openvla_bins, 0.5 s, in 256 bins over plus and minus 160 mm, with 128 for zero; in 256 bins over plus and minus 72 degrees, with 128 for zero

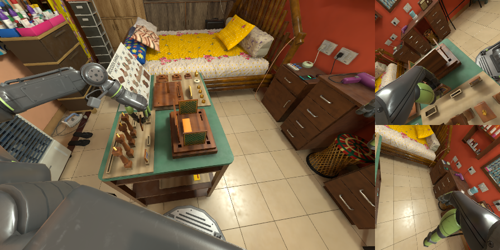R 425 2 303, 0 64 77, 55 -64 54, 96, tips 15 -12 123, 21 106 124, 4 106 125, -13 107 122, -28 104 102. L -202 -21 555, -10 65 76, -99 3 -16, 1, tips 16 -41 124, 21 -57 125, 3 -56 125, -10 -40 67, -21 -39 60. Base. Head 18 50. Camera 1352, 0 -64 -77

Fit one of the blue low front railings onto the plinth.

128 128 128 128 128 128 255 128 128 128 128 128 128 128 128 128 128 128 128 128 128 128 170 74 99 128 129 127 0 128 128 128 128 128 128 128 128 128 128 128 128 128 128 128 128 128 128 128 128
